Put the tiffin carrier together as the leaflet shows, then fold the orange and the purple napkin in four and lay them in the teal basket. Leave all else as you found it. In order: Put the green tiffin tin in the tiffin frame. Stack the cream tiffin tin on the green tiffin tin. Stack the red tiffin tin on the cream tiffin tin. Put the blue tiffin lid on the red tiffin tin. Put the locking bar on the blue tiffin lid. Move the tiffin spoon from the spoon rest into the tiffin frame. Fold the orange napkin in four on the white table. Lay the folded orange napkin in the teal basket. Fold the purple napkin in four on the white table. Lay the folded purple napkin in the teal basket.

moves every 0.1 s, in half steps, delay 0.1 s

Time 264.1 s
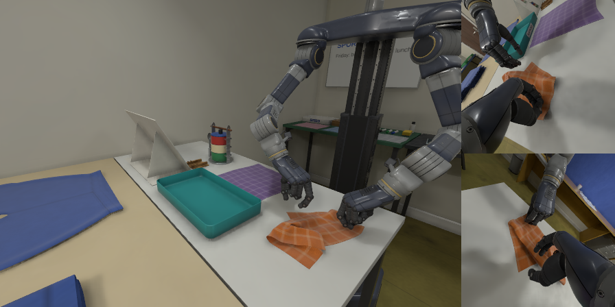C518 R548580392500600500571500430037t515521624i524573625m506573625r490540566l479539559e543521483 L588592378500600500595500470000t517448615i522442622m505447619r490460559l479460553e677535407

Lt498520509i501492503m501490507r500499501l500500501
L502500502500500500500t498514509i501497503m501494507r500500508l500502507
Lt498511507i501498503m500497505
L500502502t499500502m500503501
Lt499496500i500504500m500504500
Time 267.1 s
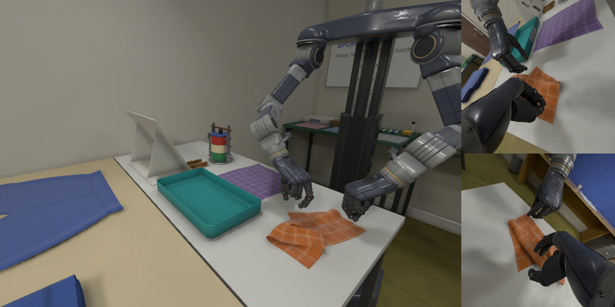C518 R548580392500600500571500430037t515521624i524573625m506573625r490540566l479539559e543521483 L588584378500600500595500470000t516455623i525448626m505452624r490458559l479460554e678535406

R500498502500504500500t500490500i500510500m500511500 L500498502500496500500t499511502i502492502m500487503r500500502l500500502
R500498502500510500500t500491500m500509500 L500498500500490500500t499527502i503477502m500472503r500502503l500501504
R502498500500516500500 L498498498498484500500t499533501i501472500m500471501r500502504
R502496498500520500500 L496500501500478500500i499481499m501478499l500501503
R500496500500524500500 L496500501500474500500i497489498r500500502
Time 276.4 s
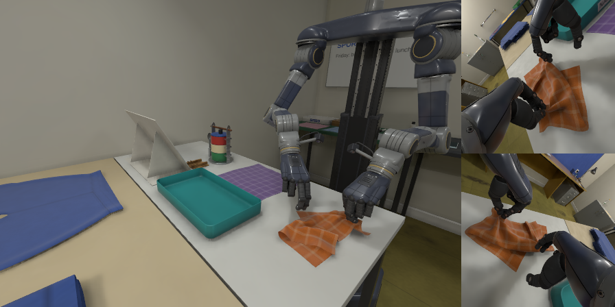C518 R551580393500600503504503400058t515510624i524583625m506583625r490540566l479539559e552532495 L583584375500600500589500545000t515466623i523456623m505459622r490457556l478458551e673541426

R536520541510504501500
R529524534508504501500
R520526523506504501500
R510528515
R505526505
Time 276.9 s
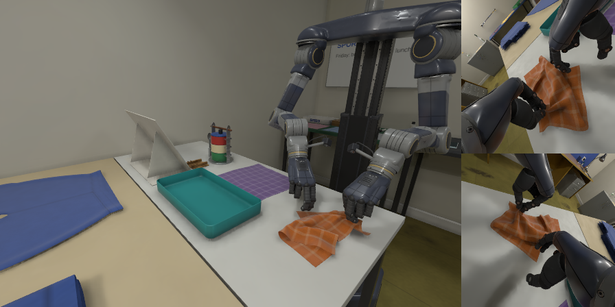C518 R559586402500599510501510401058t515510624i524583625m506583625r490540566l479539559e559536500 L583584375500600500589500545000t515466623i523456623m505459622r490457556l478458551e673541426

R502522502
R500514502
R501508508500504500500
R501504518500508500500 L502498500
R500502528500512500500 L504496497
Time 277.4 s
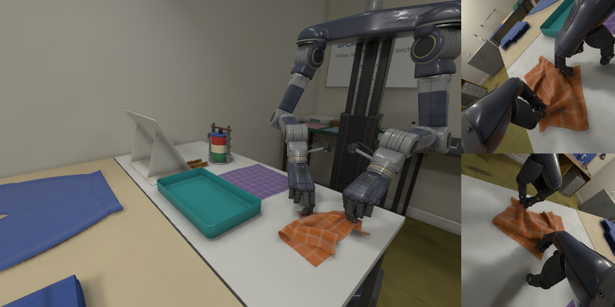C518 R559590403500600510499510400058t515510624i524583625m506584625r490540566l479539559e561537501 L583584375500600500589500545000t515466623i523456623m505459622r490457556l478458551e673541426

R499502536502516500500i500500501 L505494495
R498502543502518500500 L505492493
R498504545502520500500m500499501 L505492491
R498504545502520500500 L505494493
R498504543502520500500 L505494493
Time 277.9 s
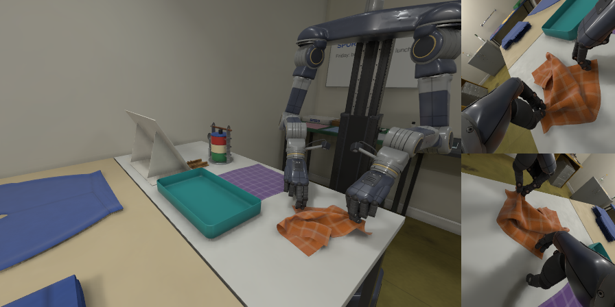C518 R558590413502600509483509402059t515510624i524584626m506584625r490540566l479539559e573541509 L584583373500600500589500545000t515466623i523456623m505459622r490457556l478458551e673541425

R498502539502518500500 L505494493
R499502533504514499500 L503494495
R499498522502510502500i500499499
R500490514498506502500
R500480502494504503500m500501499
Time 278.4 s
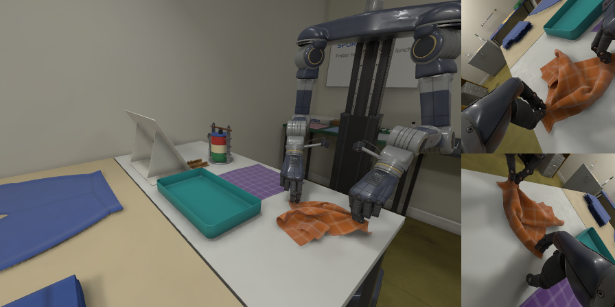C518 R558590420503600509470509405058t515510624i524583625m506583626r490540566l479539559e588543514 L585582371500600500589500545000t515466623i523456623m505459622r490457556l478458551e674541424

R497472490494504503500i500501500
R493472479494504503500
R489480467494502501500
R486486460494500501500e425494487
R486486458494502501500e424490481
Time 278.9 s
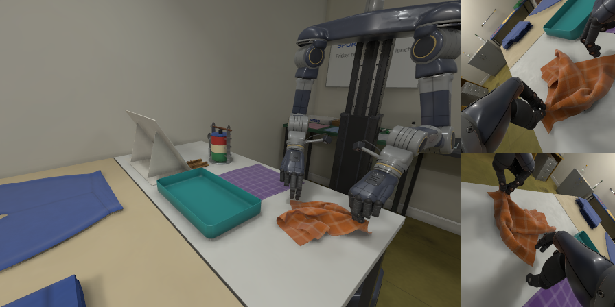C518 R556584414501600503468503405059t515510624i524583625m506584625r490540566l479539559e584542513 L585582371500600500589500545000t515466623i523456623m505459622r490457556l478458551e674541424

R489488465494502501500e443490480
R494492475
R496494486
hold
hold
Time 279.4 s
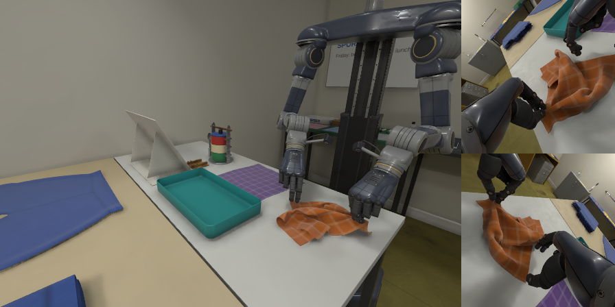C518 R553582406500600500467500406059t515510624i524583625m506584625r490540566l479539559e570540509 L585582371500600500589500545000t515466623i523456623m505459622r490457556l478458551e673541424

hold
R502504500498496500500t500504500i500498500m500499500
R504508499498490502500t500513499i500494500m500495500r500500498l500500499
R508514499500482502500t500504500i500498500m500498500r500501500l501500500
R510518499500476500500t500498500m500499500r500500501l500500501
R508522499500476500500r500500501
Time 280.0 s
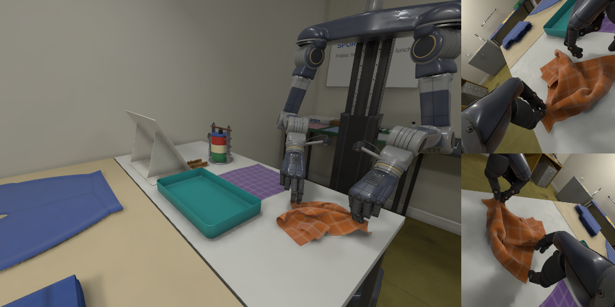C518 R554584406500600500474500403047t515518624i524579625m506581625r490540565l479539559e570540509 L585582371500600500589500545000t515466623i523456623m505459622r490457556l478458551e674541424

R508524499500482500500
R506526501500490500500
R504522501500494500500
R502516502
R500510500
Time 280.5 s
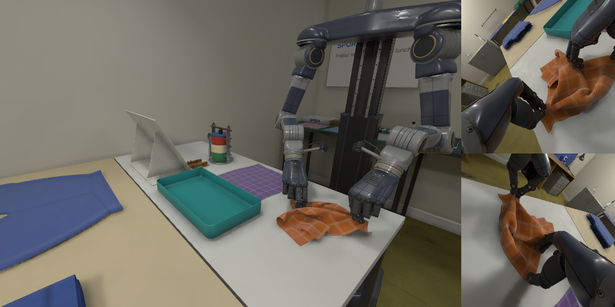C518 R556591406500600500489500401053t515513624i524581625m506581625r490540566l478539560e568540509 L585582371500600500589500545000t515466623i523456624m505459622r490457556l478458551e674541424

hold
R500504502m500500501
hold
hold
R501506504t500506500i500495500m500495500
hold
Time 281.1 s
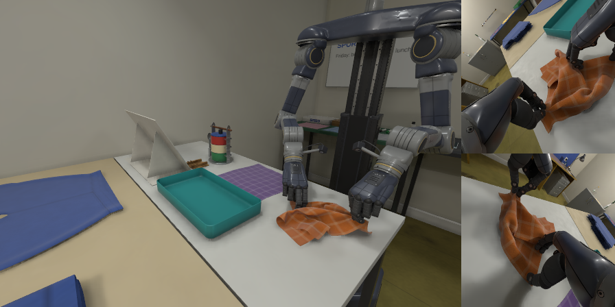C518 R556591405500600500489500401053t515512624i524580625m506580625r490540566l478539560e568540508 L585582371500600500589500545000t515466623i523456624m505459622r490457556l478458551e674541424

R501508504i500495500
Rt500504500i500496500m500496500
Rt500504500i500496500m500496500
Rt500504500i500496500m500496500
R503510504t500504500i500496500m500496500
Rt500505500i500496500m500496500
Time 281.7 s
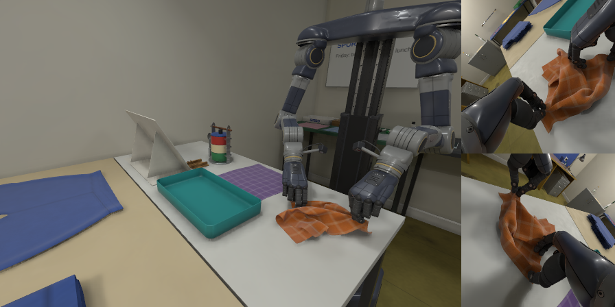C518 R556591405500600500489500401041t515517624i524573625m506573625r490540566l478539560e567540508 L585582371500600500589500545000t515466623i523456624m505459622r490457556l478458551e674541424

Ri500496500m500496500
R501508504t501505500i500496500m500496500
Rt501505500i500496500m500496500
Rt501505500i500496500m500496500
R500510502t501505500i500496500m500496500
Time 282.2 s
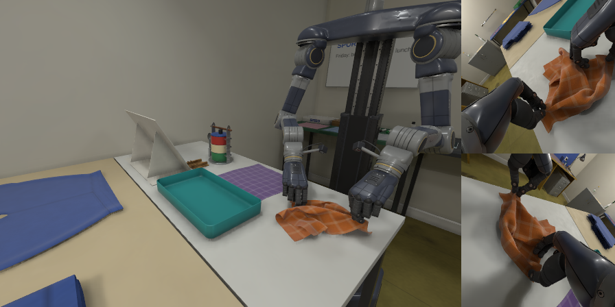C518 R556591405500600500489500401032t514520624i524567625m506566625r490540566l478539560e567540508 L585582372500600500589500545000t515466623i523456624m505459622r490457556l478458551e673541424

Rt501506500i500496500m500496500
Ri500496501m500496501
R503508504t500507500i500496501m500496501
Rt500507500i500495500m500495500
Rt500506500i500494500m500494500
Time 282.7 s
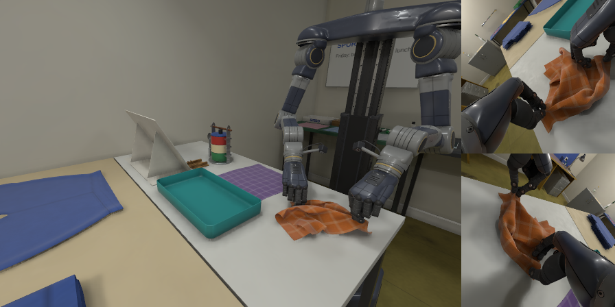C518 R556591405500600500489500401020t515525625i524561626m506560626r490540566l478539560e567539508 L585582372500600500589500545000t515466623i523456624m505459622r490457556l478458551e673541424

R501510506t500506500i500494500m500495500
R501510504t500506500i500494500m500495500
Rt500507500i500494500m500494500
Rt500506500i500494499
R501510504t501512497i499494498m500495498
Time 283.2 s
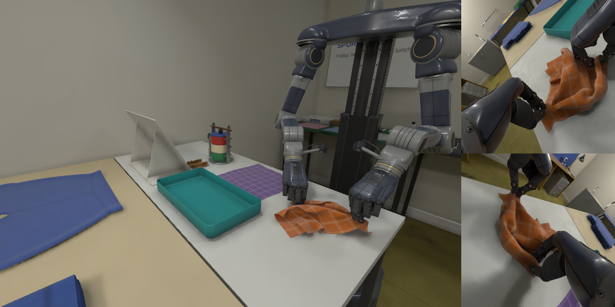C518 R556591405500600500489500401008t515530625i524552626m506553626r490540566l478539560e567540508 L585582372500600500589500545000t515466623i523456624m505459622r490457556l478458551e674541424

Rt503531488i496487494m498486492r500500497l501500498
Rt506546477i493481490m497479487
R501508504t508546474i493480489m496480487r500500497l501500497
Ri493481490r500500497
Rm496479487r500500497l501500498
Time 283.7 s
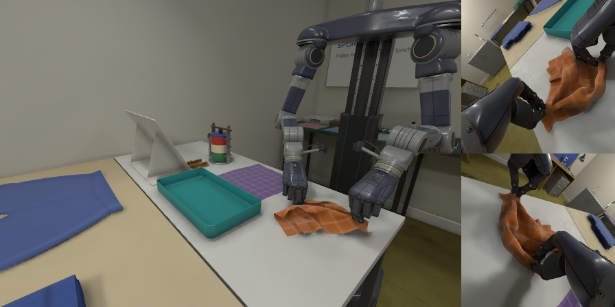C518 R556591405500600500489500401000t514535624i524546624m507550625r490540563l479539558e567540508 L585582371500600500589500545000t515466623i523456624m505459622r490457556l478458551e674541424

Ri493480488m497478486r500500497l500500498
Rt508546473r500500497l500500498
Ri493480488l500500498
R500500502500500500500r500501497l500501498
R500498502l500501498
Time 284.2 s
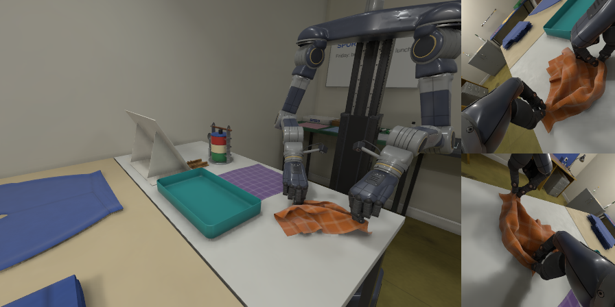C518 R556591405500600500489500401000t513535624i523546624m506549625r490540559l479540554e568540508 L585582371500600500589500545000t515466623i523456624m505459622r490457556l478458551e674541424

R499498504i492480489l500501498
R501490504r499501499
R503478504m497478486l500501499
R500470502r500502499
R500468500
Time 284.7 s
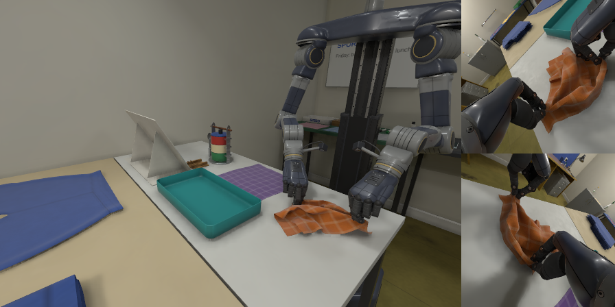C518 R556589405500600500489500401000t512536624i523544624m506549625r490541557l478541551e568540509 L585582371500600500589500545000t515466623i523456624m505459622r490457556l478458551e673541424

R500474500t509546474
R500482502i492482490
R502490502
hold
hold
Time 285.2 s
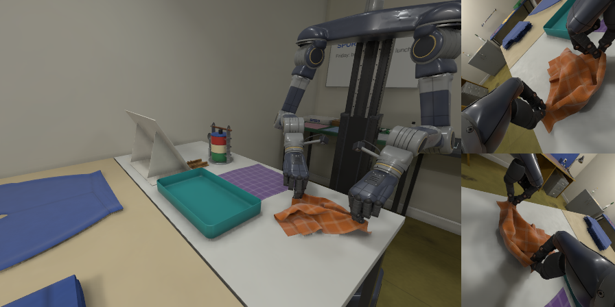C518 R556583405500600500489500401000t512536624i523545624m506549625r490543556l478542551e567539508 L585582371500600500589500545000t515466623i523456624m505459622r490457556l478458551e673541424

R498490502500504500500 L500490498
R494480501500510500500 L499480494500498500500
R490466497500516500500 L497466490
R488452498500520500500 L492454485500498500500
R485442496500524500500 L491444481500496500500
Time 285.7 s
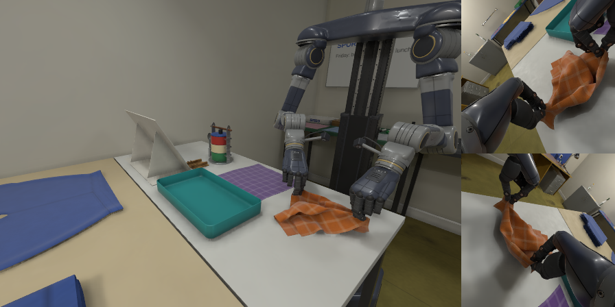C518 R554579405500600500482500402000t512536624i523545624m506549625r490543556l478542551e566539508 L585578370500600500589500546000t515466623i523456624m505459622r490457556l478458551e674540420

R483438494500526500500 L491440479500496500500
R481436493500526500500 L487436480
R478434491500526500500t509545473 L485436478
R476434487500526500500e454476460 L482436476
R475434483500524500500 L482434476500502500500
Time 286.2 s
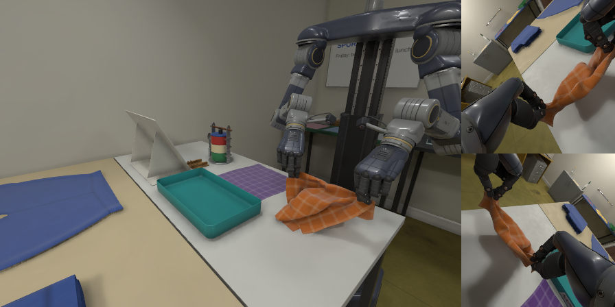C518 R549562403500600500459500409000t512536624i523545624m506549625r490543556l478542551e560537501 L581561364500600500588500548000t515465623i523455624m505459622r490457556l478458551e671535406

R475434483500522500500 L482434476e483462438
R475434483500522500500 L482436476500502500500t505462479e481458440
R476434485502520500500 L481436479
R478436487502516500500 L481436481
R480440487500510500500 L484440484
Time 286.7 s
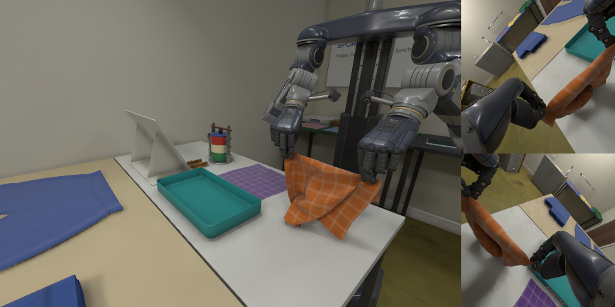C518 R542544398500600500440500420000t512536624i523545624m507549625r490543556l478542551e549528489 L576544357500600500588500547000t516465623i523455624m505459623r490457556l478458551e666525390

R482442488500506502500 L486442486500498502500
R484444490500504502500 L486444488
R487450492500504500500 L488450490500498500500
R489464494 L491464493
R492476497 L493476497500498500500
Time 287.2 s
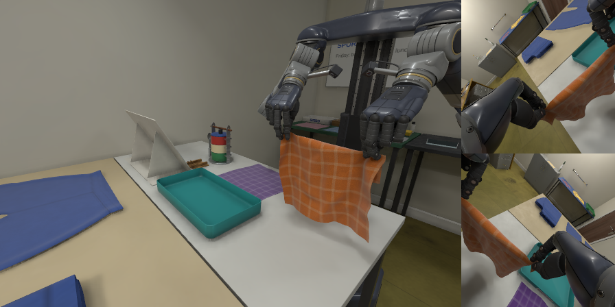C518 R537529394500600501435500424000t512536624i523545624m507549626r490543556l478542551e544520480 L571529352500600500588500548000t516465623i523455624m505458623r490457556l478458551e660516381

R498488500
L500496502
hold
hold
hold
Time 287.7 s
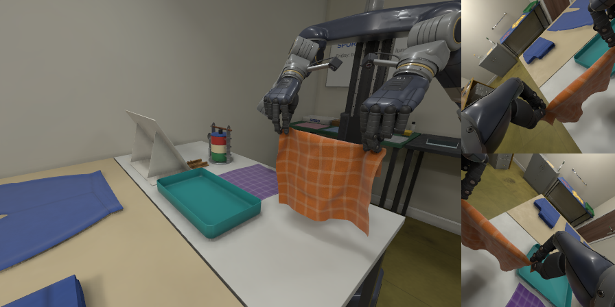C518 R536526394500600501435500424000t512536624i523545624m507549626r490543556l478542551e543518478 L570526352500600501587500549000t516465623i523455624m505458623r490457556l478458551e658514379

hold
hold
hold
hold
hold
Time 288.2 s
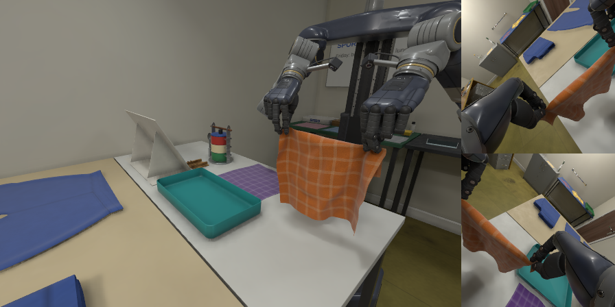C518 R536526394500600501435500424000t512536624i523545624m507549626r490543556l478542551e543518478 L570526352500600501587500549000t516465623i523455624m505458623r490457556l478458551e658514379

hold
hold
hold
hold
hold
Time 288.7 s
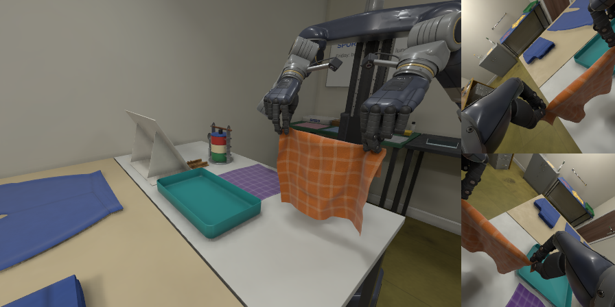C518 R536526394500600501435500424000t512536624i523545624m507549626r490543556l478542551e543518478 L570526352500600501587500549000t516465623i523455624m505458623r490457556l478458551e658514379

hold
hold
hold
hold
hold
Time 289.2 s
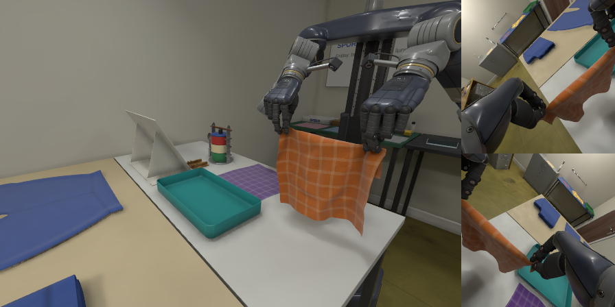C518 R536526394500600501435500424000t512536624i523545624m507549626r490543556l478542551e543518478 L570526352500600501587500549000t516465623i523455624m505458623r490457556l478458551e658514379

hold
hold
hold
hold
hold
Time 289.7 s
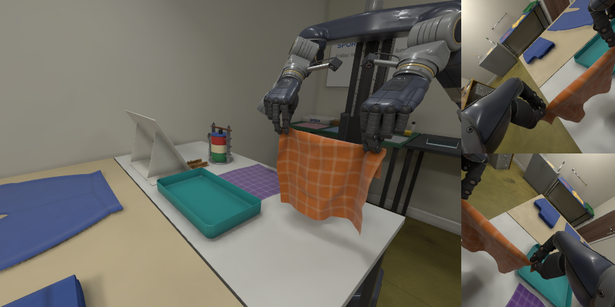C518 R536526394500600501435500424000t512536624i523545624m507549626r490543556l478542551e543518478 L570526352500600501587500549000t516465623i523455624m505458623r490457556l478458551e658514379

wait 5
R498506500 L500506500
R498518498 L500518498
R502534500 L502532500
R507544503e509518519 L504542501e514518514
R514550512e514524526 L516550510e523526521
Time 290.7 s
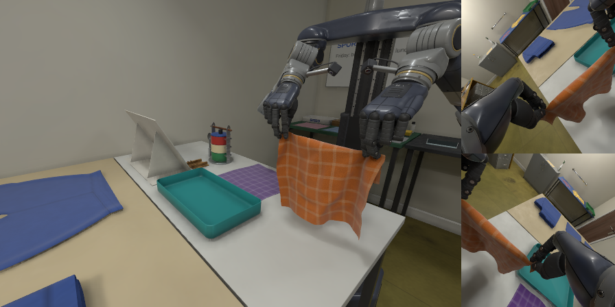C518 R536530393500600501435501424000t512536624i523545624m507549626r490543556l478542551e544520479 L570530351500600501587500549000t516465623i523455624m505458623r490457556l478458551e659516381

R525552521e523532531 L527554520
R534554527e527536534 L533554530
R537552533 L537552533
R539552535502500498500 L539550535500500498500
R539550535503500495500 L540550537501500494500
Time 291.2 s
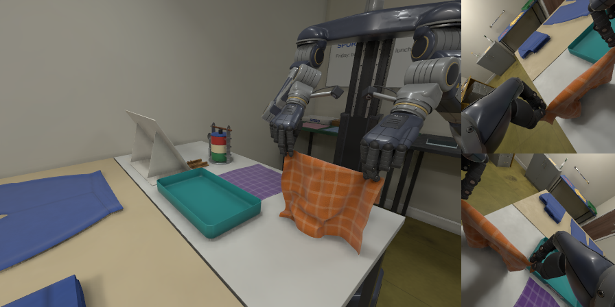C518 R543545398500600500435500424000t512536624i523545624m507549626r490543556l478542551e550529488 L577545356500600500587500549000t516465623i523455624m505458623r490457556l478458551e667526391

R540550537505502495500 L540550537503500493500
R540548537506500497500 L542548536505500493500
R542548538505500495500 L542548536505500493500
R542546538505500495500 L542548538503500493500
R542546536507500495500 L540546539503500492500
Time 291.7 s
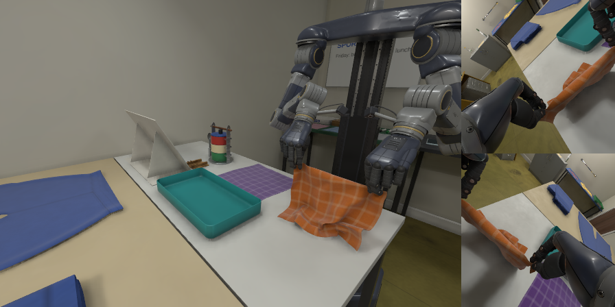C518 R554559408504600505435506425000t512537624i523545624m507549626r490543556l478542551e561537498 L588559366505600503587494549000t516464623i523455624m505458623r490457556l478458551e674536407

R540544537507500495500 L540544539505500491500e509518561
R538540537507500493500 L540542537505500491500
R540538537509500493500 L540538537505502489500
R540536537509500493500 L540534537506502489500
R540534537509500493500 L538534537506500489500
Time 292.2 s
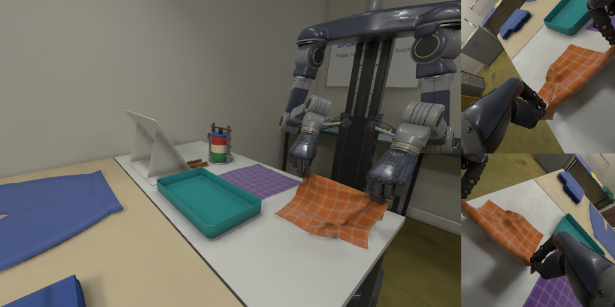C518 R565571418510599511435515425000t512537624i523544624m507549626r490543556l478542551e574541507 L600571376513599507586485548000t516463622i523454624m505458623r490457556l478458551e675541427

R538530537509500493500 L536532537505500489500
R537526535509500493500 L535528535505500489500
R533520532509500495500 L533520532505500489500
R528516526507500495500 L530516528505502489500
R521512519505500495500 L523510521505502493500
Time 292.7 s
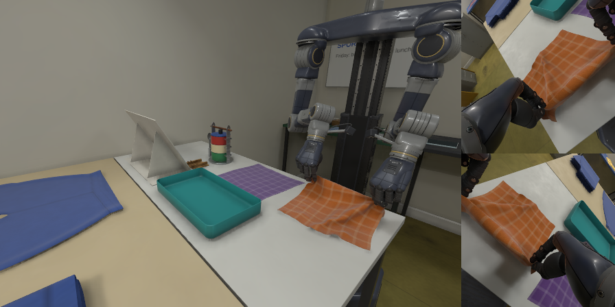C518 R576578428517597520437526427000t512537624i523544624m507549626r490543556l478542551e586542513 L610578386522597512584475548000t516463622i524453625m505459622r490457556l478458551e663541451

R514506514 L516506514503500495500
R507502507502500498500 L509504507
L503500504
hold
hold
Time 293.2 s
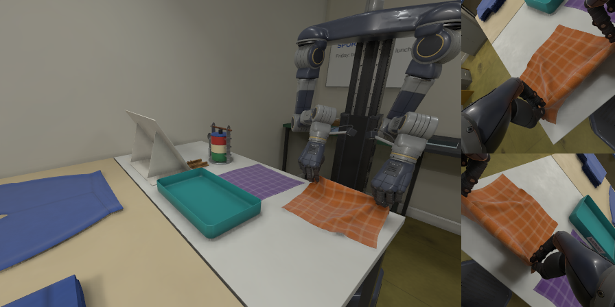C518 R579580430519596522437529428000t512537624i523544624m507549626r490543556l478542551e590542514 L613580389526596515583471546000t516463622i524452625m505459623r490457556l478458551e660540456

hold
hold
hold
hold
hold
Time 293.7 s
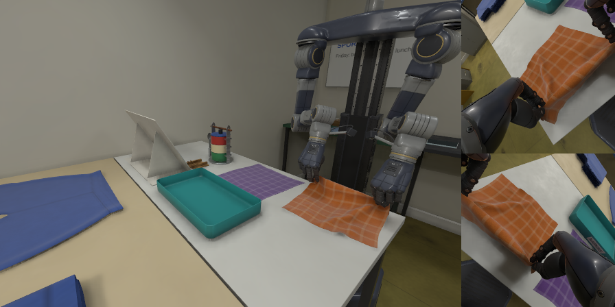C518 R579580430519596522437530428000t512537624i523544624m507549626r490543556l478542551e589542514 L613580389526596515583471547000t516462622i524452625m505459623r490457556l478458551e660540456

hold
hold
hold
hold
hold
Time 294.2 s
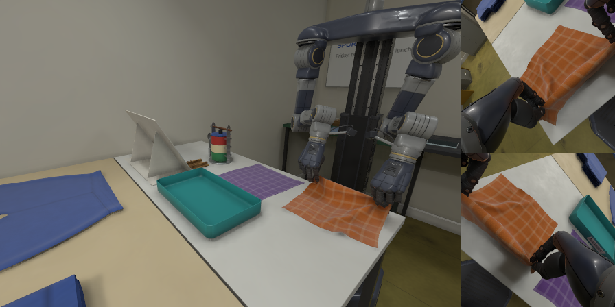C518 R579580430519596522437530428000t512537624i523544624m507549626r490543556l478542551e589542514 L613580389526596515583470547000t516462622i524451625m505458623r490457556l478458551e660540456

hold
Li491523487
hold
hold
hold
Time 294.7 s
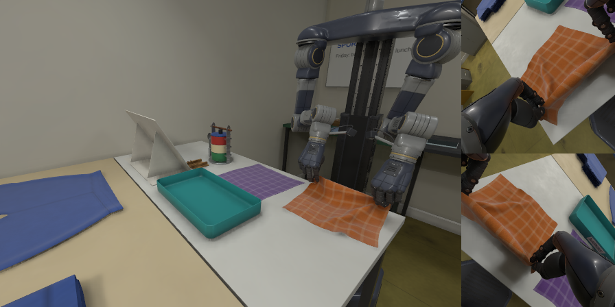C518 R579580430519596522437530428000t512537624i523544624m507549626r490543556l478542551e589542514 L613580389526596515583470546000t517461622i525451625m505458623r490457556l478458551e660540456

hold
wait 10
R495490497498500502500 L495490495498500502500
R488476490495500505500 L486476488497500505500
R477460481493502507500 L474460475495502509500
R468446472491502507500e435496473 L465446467494504511500
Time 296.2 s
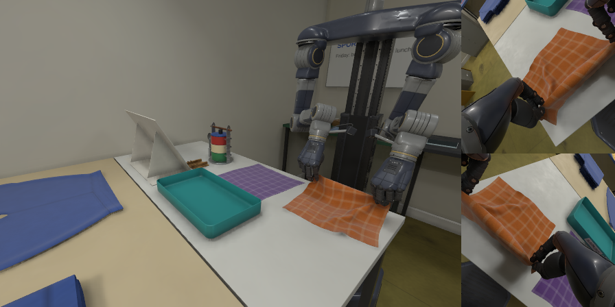C518 R578578429518596521437527427000t512537624i523544624m507549626r490543556l478542551e588542514 L612578387524596513584472547000t517461622i525451625m505458623r490457556l478458551e662541453

R461436465489502510500 L460440463494504513500
R456434464489504510500 L458440462494502513500
R456436460489504510500 L452438458494502513500
R451438457489504510500 L445438455494504515500
R447440455491502507500 L443438452494504513500
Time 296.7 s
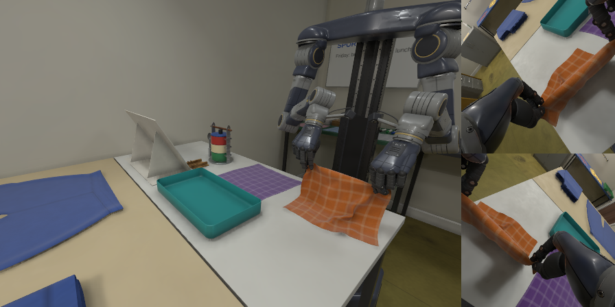C518 R566562419509599511433514427000t512536624i523544624m507549626r490543556l478542551e569540504 L600562376514599507588484546000t517461622i525451625m505458623r490457556l478458551e677539419

R444440451491502507500 L442440450495502511500
R442440450491502507500 L442442450495502511500e475456413
R443442452493504507500 L442444450495502511500
R444448451493504507500 L442448448495502511500
R444456451495502505500 L442454450495504509500
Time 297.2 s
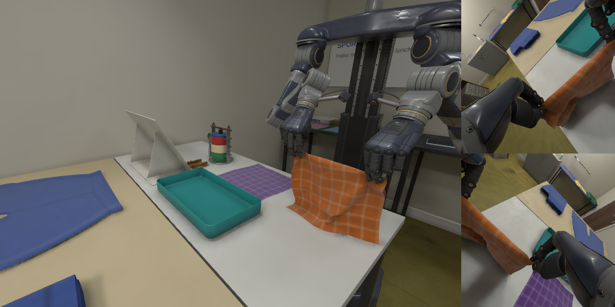C518 R550546405502600503430504429000t512536624i523544624m507549626r490543556l478542551e554531490 L583546362504600502590495543000t517461622i525451625m505458623r490457556l478458551e671528393

R444468451496502503500e464460463 L444464449
R444474451496504501500e467460464 L444472449498502502500
R444478451498504500500 L442478450498504502500
R447482453 L444482449
R454490460498502500500 L451486455
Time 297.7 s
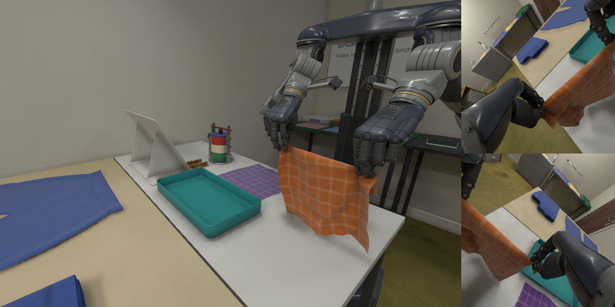C518 R535537391501600501428501431000t512537624i523544624m507549626r490543556l478542551e545521479 L566537347500600501591499541000t517461622i525451625m505458623r490457556l478458551e658516380

R468502472 L458494464498502500500
R487518492 L477510479
R507530507 L495524495
R525540523 L518538514e520522511
R537546533 L534544527e537534519
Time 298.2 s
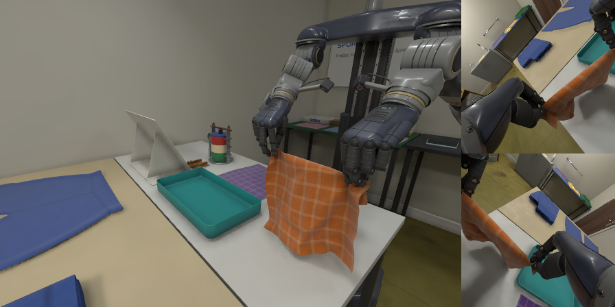C518 R528540384501600500427501431000t512537624i523544624m507549626r490543556l478542551e544518476 L557538339501600500592499539000t517461622i525451625m505458623r490457556l478458551e650510377

R542548538 L541548534
R544548538502500500500 L542550538
R544550538504500497500 L544552540501500496500
R542550538505500495500e523528531 L544550538503500493500
R542550538505500495500e523526531 L542550538
